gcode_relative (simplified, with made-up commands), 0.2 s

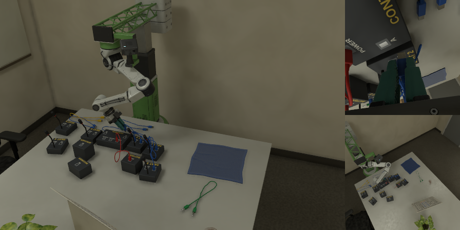R 548 156 119, -7 61 -79, -97 15 20, 14. Base. Camera 2138 1174 1314, -79 -33 -51, -37 93 -3

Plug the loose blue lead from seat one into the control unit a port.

G91 G1 X12.1 Y-0.1 Z-7.5 A0.2 B-7.2 C5.6 S0.0
